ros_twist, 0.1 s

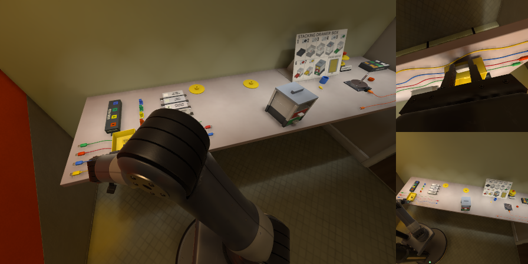R 308 506 32, 54 24 -80, -39 92 1, 31. Base. Camera 17 163 613, 64 6 -77, 9 -100 0

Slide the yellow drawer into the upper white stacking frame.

twist: {linear: {x: 0.044, y: -0.133, z: 0.151}, angular: {x: 0.00, y: 0.00, z: 0.00}}
gripper: {position: 0.001}
cmd_vel: {linear: {x: 0.000, y: 0.000}, angular: {z: 0.00}}
